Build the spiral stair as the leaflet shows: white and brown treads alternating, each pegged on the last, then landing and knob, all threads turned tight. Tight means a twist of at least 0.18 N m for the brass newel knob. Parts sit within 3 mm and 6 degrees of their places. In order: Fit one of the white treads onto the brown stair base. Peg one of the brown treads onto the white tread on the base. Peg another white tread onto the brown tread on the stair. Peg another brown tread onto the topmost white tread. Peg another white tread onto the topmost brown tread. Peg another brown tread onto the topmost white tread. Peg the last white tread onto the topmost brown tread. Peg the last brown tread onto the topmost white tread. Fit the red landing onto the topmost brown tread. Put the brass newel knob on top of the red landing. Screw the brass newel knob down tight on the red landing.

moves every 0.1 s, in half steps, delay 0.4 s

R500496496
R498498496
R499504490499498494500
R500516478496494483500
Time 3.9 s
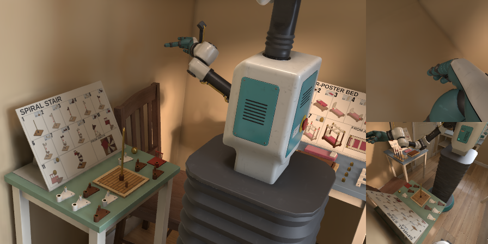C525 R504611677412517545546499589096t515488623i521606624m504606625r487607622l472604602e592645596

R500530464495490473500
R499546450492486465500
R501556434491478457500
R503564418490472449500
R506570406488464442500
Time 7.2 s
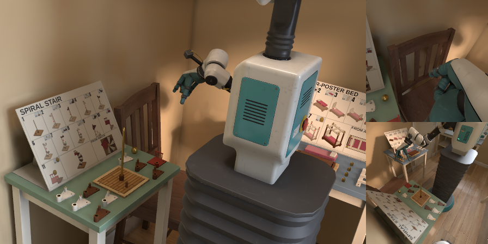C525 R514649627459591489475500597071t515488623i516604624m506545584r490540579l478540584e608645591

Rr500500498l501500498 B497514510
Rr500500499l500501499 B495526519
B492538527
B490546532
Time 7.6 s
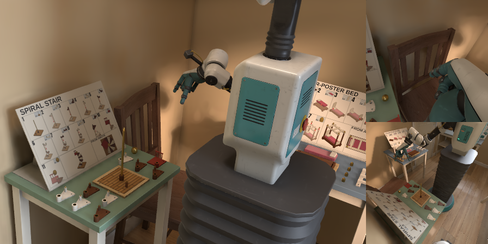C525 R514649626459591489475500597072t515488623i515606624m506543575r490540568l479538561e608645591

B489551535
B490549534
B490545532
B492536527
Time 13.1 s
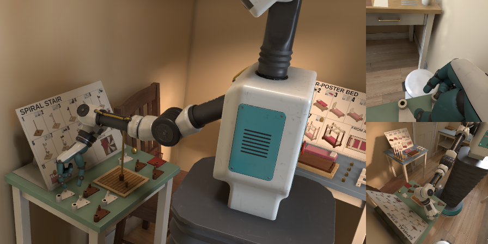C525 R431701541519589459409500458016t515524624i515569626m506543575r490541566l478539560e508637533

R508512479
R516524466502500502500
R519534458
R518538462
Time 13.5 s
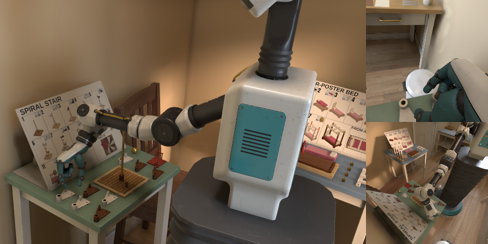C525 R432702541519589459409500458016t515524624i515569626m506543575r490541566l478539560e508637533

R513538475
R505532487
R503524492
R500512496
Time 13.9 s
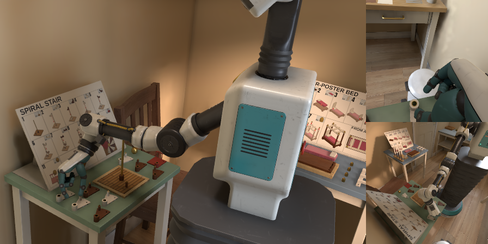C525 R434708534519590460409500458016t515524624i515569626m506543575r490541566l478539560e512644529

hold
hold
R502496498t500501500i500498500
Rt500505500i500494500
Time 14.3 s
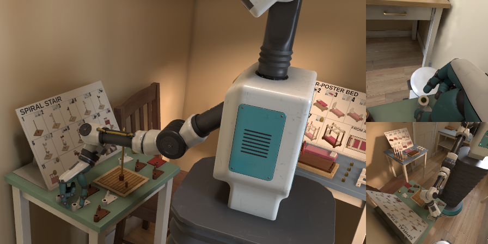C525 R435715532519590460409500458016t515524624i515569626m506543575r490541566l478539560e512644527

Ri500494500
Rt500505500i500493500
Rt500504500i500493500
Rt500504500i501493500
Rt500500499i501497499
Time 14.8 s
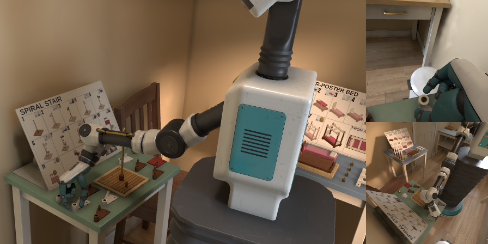C525 R435715532518590460409500458012t515527624i515565626m506543575r490541566l478539560e512644527

Rt500505499i501494498m500500498r500500499l500500499
Rt501507498m500500497r500500497l501500497
Ri501494498m500500497
Rm500500497r500500497l501500497
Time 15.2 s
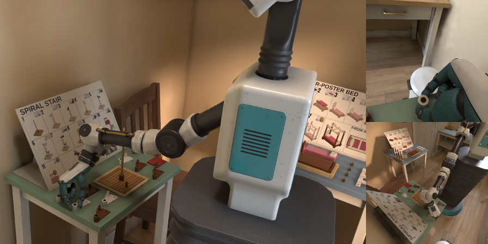C525 R435715532518590460409500458006t515530625i516559626m506543575r490541566l478539560e512644527

Rm500500497r500500497
Rm500500497l500501498
hold
R502492498m500500497r499501498l500501499
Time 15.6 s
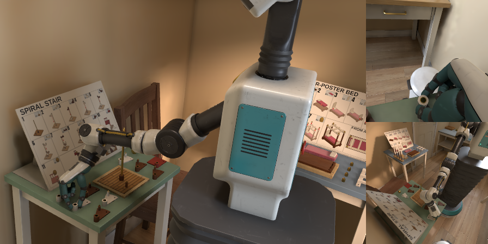C525 R435715532518590460409500458005t515531624i516558626m506544572r490540563l479539557e512644527

R502472496500502500500
R502448498500504500500
R508428503498508500500
R517420508498512500500
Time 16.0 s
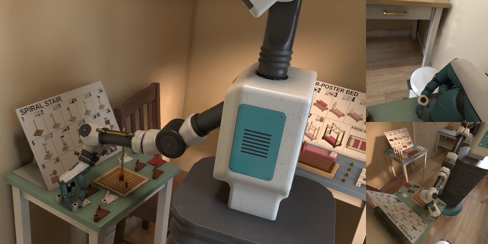C525 R435715532519590460409500458005t515531624i516558626m506544568r490541560l479540554e512644527

R527420513500520498500
R532424518500528498500
R538430522500534500500
R544438525500538500500
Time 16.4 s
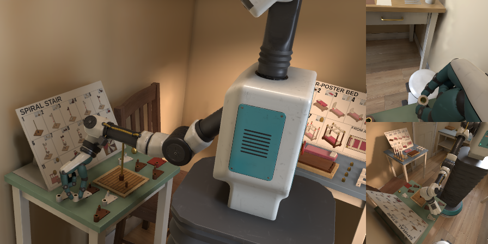C525 R437702533516590458407499463005t515531624i516558626m506544566r490541559l479541554e520651526

R546446525498538500500
R544452525498538500500
R544458525500538500500
R542460525500538500500
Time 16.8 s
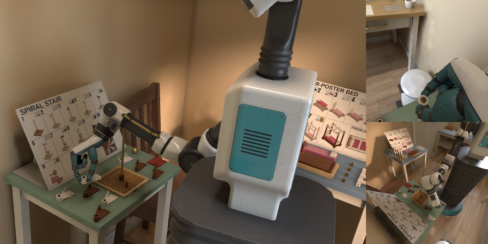C525 R443689537508590457402500482005t515531624i516558626m506544566r490541559l479541554e530657527

R541462527500538500500
R541464527500538500500
R544468525500538500500
R542468525500538500500
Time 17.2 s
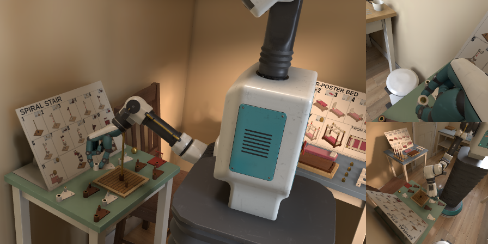C525 R452680543495590456401500510005t515531624i516558626m506544566r490541559l479541554e545662529

R539468526500538500500
R539470526500538498500
R539472528500540498500
R537472528500540500500
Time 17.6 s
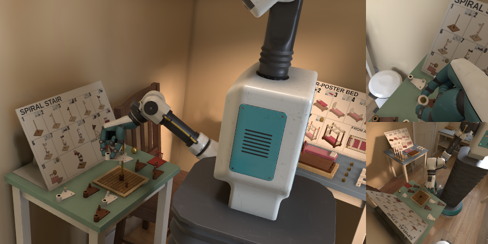C525 R460673549483590459407499537005t515531624i516558626m506544566r490541559l479541554e557664532

R535472528500538500500
R533472528500538500500
R533474530500538500500
R531474532500540500500
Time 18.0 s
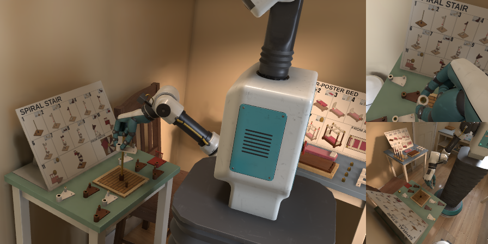C525 R469667556471589466424500565005t515531624i516558626m506544566r490541559l479541554e569663535

R529474531500540498500
R525474531500538498500
R519476530500538500500
R515478530500538500500t502506499l500500499
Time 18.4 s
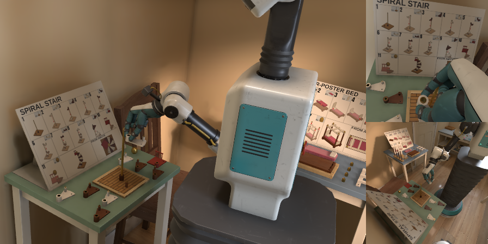C525 R475662563463589474442500581005t515531624i516558626m506544566r490541559l479541554e574662537

R507482529500536498500
R497484526502534498500
R483488522502530500500
R470492515500524500500
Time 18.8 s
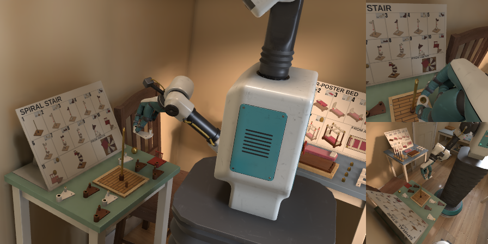C525 R480657571457589486470500595005t516531624i516558626m506544566r490541559l478541554e571662537

R467498510500516498500
R469500505500510498500
R480500502500506500500
hold
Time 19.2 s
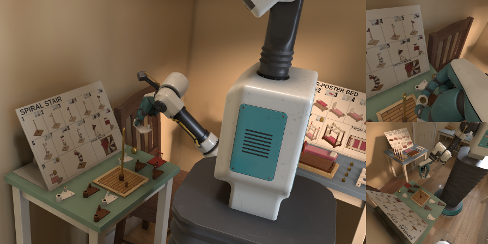C525 R479655576455589495490500599005t517531624i516558626m506544566r490541559l478541553e562664532

R500496498502500500500
hold
hold
hold
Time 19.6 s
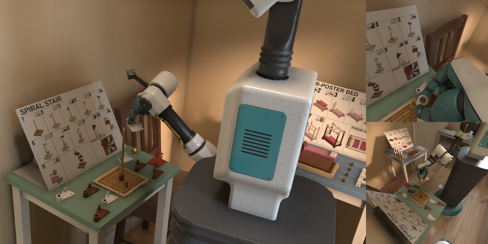C525 R473655578455590498497501600005t517531624i516558626m506544566r490541559l478541553e550664527

hold
R498498496
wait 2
R490500499500498500500
R480506502500494500500
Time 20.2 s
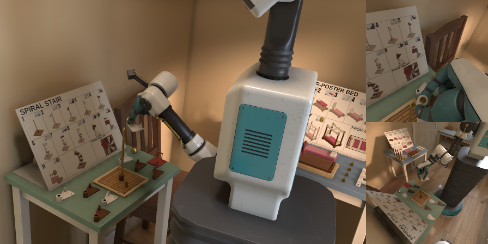C525 R473655578456590499496500600005t517531624i516558626m506544566r490541559l478541553e550665526

R478510502500494500500t499506498
R482514500500496500500
R490518499500496500500
R496522498
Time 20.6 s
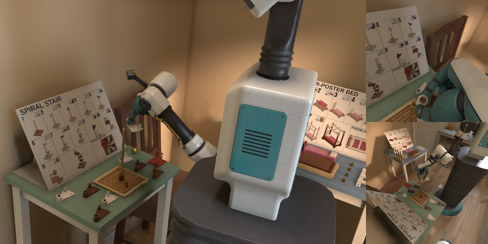C525 R472655578456590498495500600005t517531624i516558626m506544566r490541559l478541553e549664526

R500530498
R500542498
R500562498
R500580496
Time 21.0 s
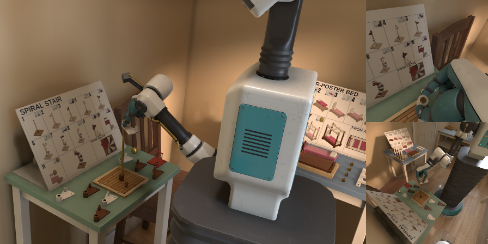C525 R469659578456590496492500600005t515531624i516558626m506544566r490541559l478541553e549664525

R500592496500498500500
R500598498
R500598498
R500594498t501507499i500495499
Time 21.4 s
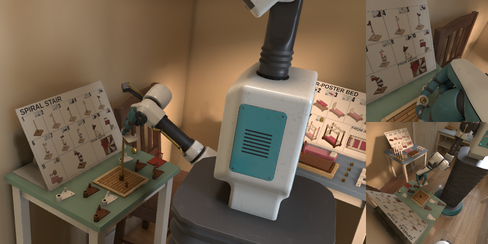C525 R469671578456590496492500600005t515531624i516558626m506544566r490541559l478541553e556667522

R500580498
R500566498
R500544498
R500528498
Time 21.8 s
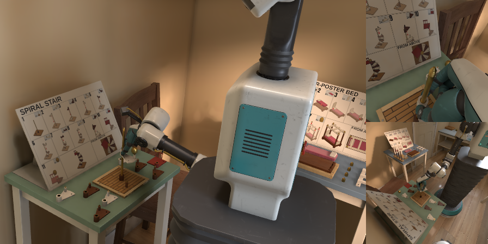C525 R469689578456590496491500600005t515531624i516558626m506544566r490541559l478541553e561668518

R500510498
hold
hold
hold
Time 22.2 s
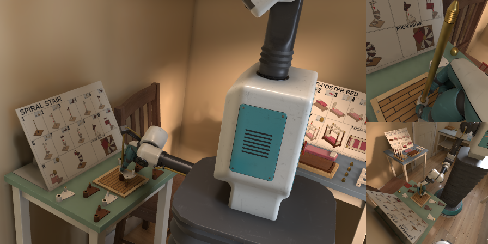C525 R469704578456590496491500600005t516531624i516559626m506544566r490541559l478541553e562668516

hold
R500498498
R500500498500504500500
R500502498
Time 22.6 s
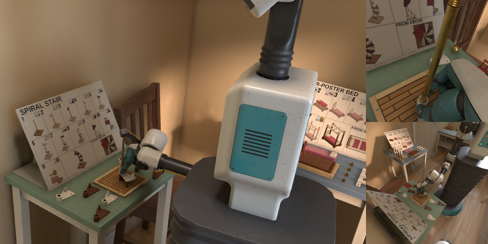C525 R469705578456590496491500600005t516532624i516559626m506544566r490541559l478541553e563668515

R498504498
R498506498
R500506498
R500504498
R500502498
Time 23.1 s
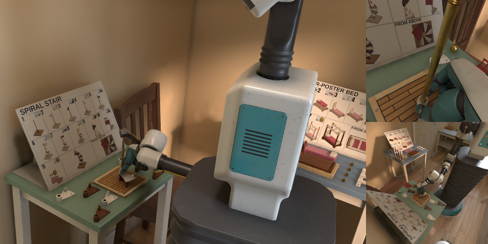C525 R469706578456590497493500600005t516531624i516559626m506544566r490541559l478541553e562668515

R500502498
hold
hold
Rt500504499
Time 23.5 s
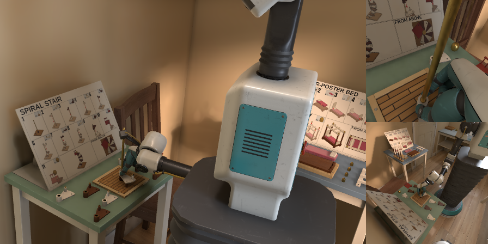C525 R469708578456590496493500600005t516531624i516559626m506544566r490541559l478541553e562668515

Rt500501500i500498500
Rt500499500i500501500
Rt500497500i500503500
Rt500495500i500505500
Rt499494500i499508499m500500502r500500502l500499502
Rt498494500i499505499m500501504r500499505l501498503
Rt498495500i500502499m500501504l501498503
R498498498t498496500m500501503r500500504l501499503
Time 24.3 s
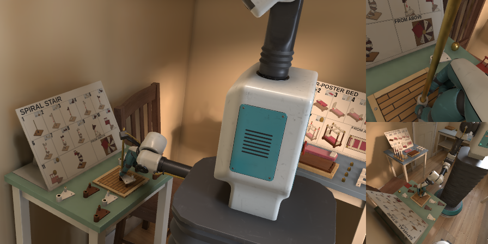C525 R469708578456590496493500600007t516530624i516561626m506544566r490541559l478541553e562668515

Rt498497500i500499500m500500502r500500502
Rt498498500m500500502r500500502
Rl500501501
Rm500500502
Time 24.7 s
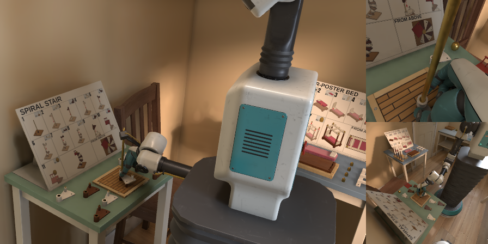C525 R469708578456590496493500600016t516524624i515567625m506545571r490540564l479538557e562668515

Rt498500500l500501501
R506490499t500502500i500498500m500499501
R518474500502500500500t500505500i500495499m500499498r500500498l500500499
R530454499502496500500t501502500i500501500m500500501r501500500l500500501
R541438494502492500500t500501500i500503500r500500501
R542434484500486500500r500500501l501500501
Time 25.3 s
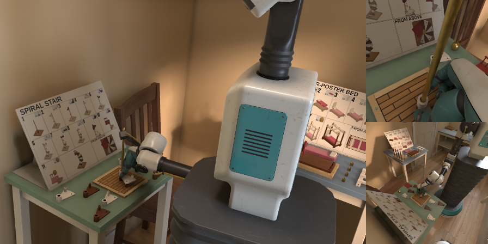C525 R469708578456590496493501600016t515524624i515566625m507544574r490540566l478539559e562669515

R533444471500476498500
R520456464500468496500
R510466461500464498500
R503474458500462498500
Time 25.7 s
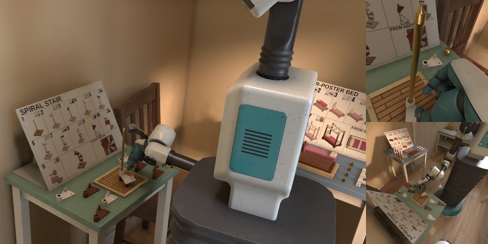C525 R477697577456590495487500599014t515526624i515567625m507544574r490540566l479539560e572668518

R499480458500460498500
R492484461500460498500
R488488462500460498500
R484490466500462500500
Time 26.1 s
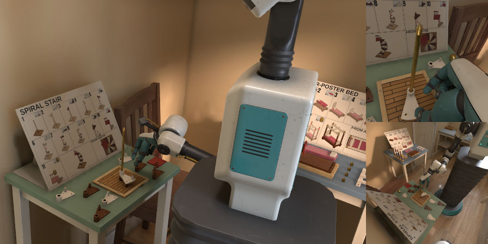C525 R480690570459590486467500594014t515526624i515567625m507544574r490540566l479539560e578667520

R479492468500462500500
R475494469500460500500
R473494471500460498500
R473494473502460498500
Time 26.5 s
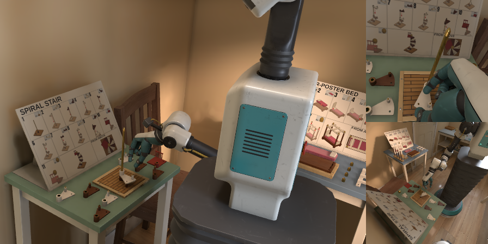C525 R478687561467591475439500579014t515526624i515567625m507544574r490540566l479539560e582665524

R471494473502460500500
R471496473500462500500
R471498475500462500500
R469498474500462500500
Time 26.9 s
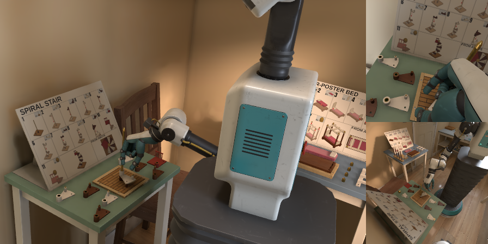C525 R474687555475591468421500561014t515526624i515567625m507544574r490540566l479539560e579665527

R466498476502462500500
R466498476502462500500
R466500476502460500500
R469502474502460498500
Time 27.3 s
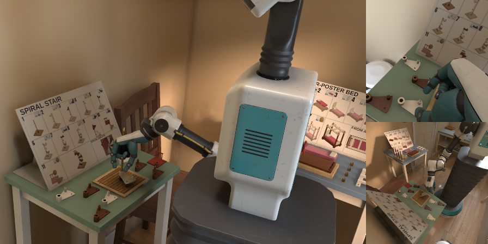C525 R468687549486592462406499533014t515526624i515567625m507544574r490540566l479539560e569665531

R469502474502462500500
R467502474500462500500
R467504474500460500500
R469508472502462500500
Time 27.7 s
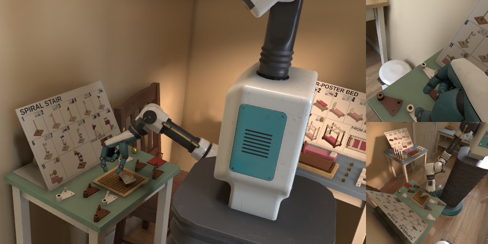C525 R462687545496592461400499509014t515526624i515567625m507544574r490540566l479539560e560664531

R471512471502462500500
R473518469502462500500
R475522467502462500500
R484530464502466502500
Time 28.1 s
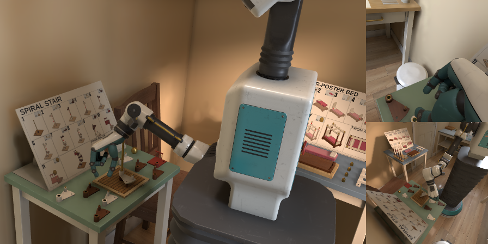C525 R455689539508592463403499477014t515526624i515567625m507544574r490540566l479539560e543662529

R492536463504474502500
R500536466502482502500
R503528474502488500500
R504516484502494500500
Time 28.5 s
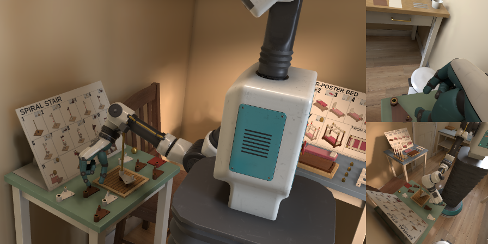C525 R450695533518593467413499452014t515526624i515567625m507544574r490540566l479539560e531658526

R501504492
hold
hold
hold
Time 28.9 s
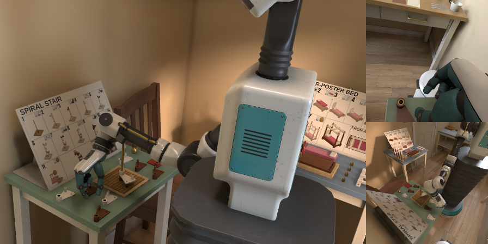C525 R450701528520593470418500443014t515526624i515567625m507544574r490540566l479539560e529658521

R507506489
R515518477
R522532468
R524538466500502500500
R519542472
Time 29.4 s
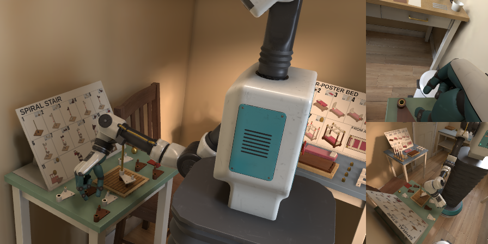C525 R450701528520593470418500443014t515526624i515567625m507544574r490540566l479539560e529658521

R512538483
R505528492
R502520496
R500508496502500500500
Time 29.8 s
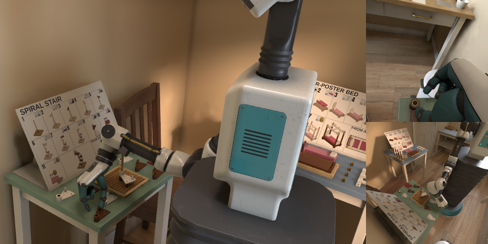C525 R454709522520593470417500444014t515526624i515567625m507544574r490540566l479539560e533661517

R500500498
hold
Rt500504500i500496500
hold
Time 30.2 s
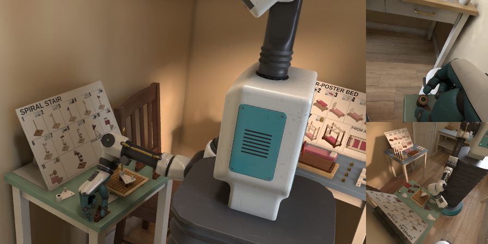C525 R455715521520593470417500444014t515526624i515567625m507544574r490540566l479539560e534662515

Rt500504500i500496500
Rt500504500i500496500
Ri500496500
Rt500503500i500495500
Rt500502499i500497499
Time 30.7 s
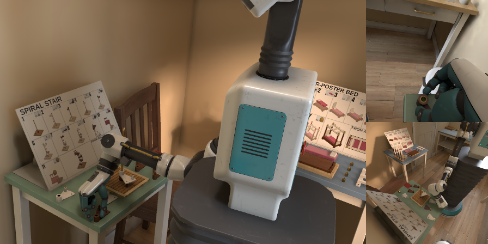C525 R455715521520593471417500444010t515529624i515564625m507544574r490540566l479539560e534662515

Rt500505498i501495498m500499497r500500497l500500498
hold
Rt501507499i501495499m500500497r500500497l500500497
Rm500500497r500500497
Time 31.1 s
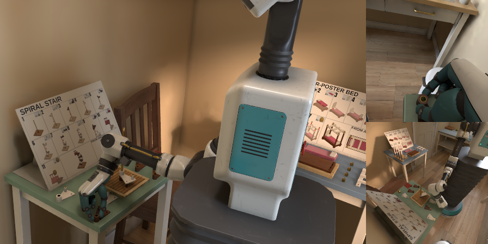C525 R455715521520593471417500444005t515532624i515561626m507544574r490540566l479539560e534662515

Rm500500497r500500497l500500498
Rt500505499i500494498m500500497l500501498
hold
R500486496i501494498m500500498r500501499l500501498
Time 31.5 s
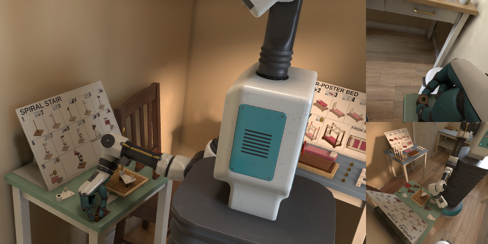C525 R455715521520593471417500444004t515533624i516560626m507544571r490540563l479539557e534662515

R500464496
R504440500500504500500
R509420509500508500500
R516410522500516500500
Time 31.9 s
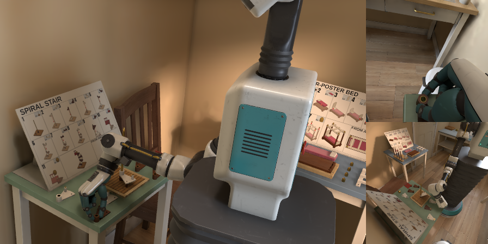C525 R455715521520593471417500444004t515532624i516560625m507544568r490540560l478540555e534662515

R524410535500526500500
R529418545498534498500r500501499
R531430550498538498500
R531440550500538500500
